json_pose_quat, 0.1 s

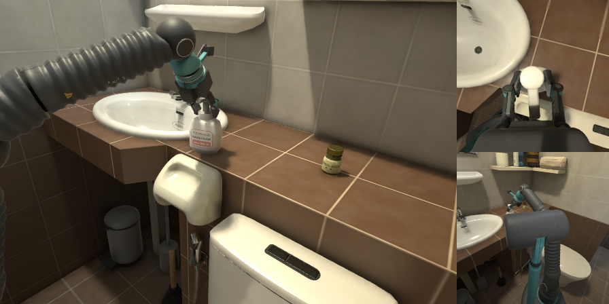R 523 328 118, 28 55 -79, 89 -46 0, 41. Camera 495 -396 346, 12 89 -44, 99 -11 5
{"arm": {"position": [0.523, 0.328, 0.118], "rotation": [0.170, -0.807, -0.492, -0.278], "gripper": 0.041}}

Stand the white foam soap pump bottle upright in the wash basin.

{"arm": {"position": [0.522, 0.330, 0.122], "rotation": [0.172, -0.807, -0.492, -0.279], "gripper": 0.031}}
